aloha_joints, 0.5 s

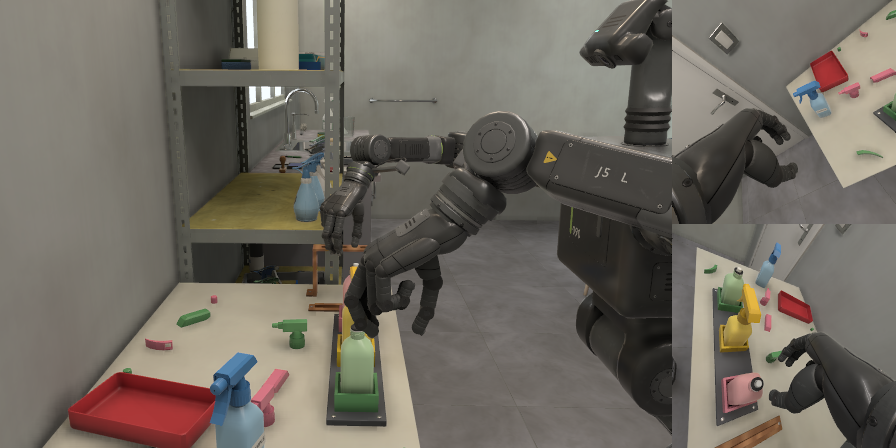R joints 92 63 -85 102 99 -58 -14, 488 -243 202, -1 0 -100, 63 78 -1, 46, tips 14 16 124, 24 77 126, 6 77 125, -10 40 66, -21 39 59. L joints 140 77 -121 121 81 -71 45, 429 335 292, 0 0 -100, -100 0 0, 37, tips 14 -21 124, 23 -72 125, 7 -73 126, -10 -40 66, -21 -39 60. Torso joints 296. Base. Camera 484 918 564, 2 -96 -26, -100 -2 0
[2.438, 1.339, -2.108, 2.107, 1.418, -1.238, 0.782, 0.38, 0.014, -0.021, 0.124, 0.023, -0.072, 0.125, 0.007, -0.073, 0.126, -0.010, -0.040, 0.066, -0.021, -0.039, 0.060, 1.600, 1.100, -1.490, 1.776, 1.736, -1.019, -0.249, 0.48, 0.014, 0.016, 0.124, 0.024, 0.077, 0.126, 0.006, 0.077, 0.125, -0.010, 0.040, 0.066, -0.021, 0.039, 0.059, 0.296, 0.000, 0.000, 0.000]

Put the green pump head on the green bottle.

[2.440, 1.339, -2.107, 2.107, 1.421, -1.240, 0.780, 0.38, 0.014, -0.020, 0.124, 0.023, -0.072, 0.125, 0.007, -0.072, 0.126, -0.010, -0.040, 0.066, -0.021, -0.039, 0.060, 1.446, 0.558, -1.428, 0.965, 2.033, -1.306, -1.258, 0.48, 0.015, 0.016, 0.124, 0.024, 0.078, 0.126, 0.006, 0.078, 0.125, -0.010, 0.040, 0.066, -0.021, 0.039, 0.059, 0.295, 0.000, 0.000, 0.000]
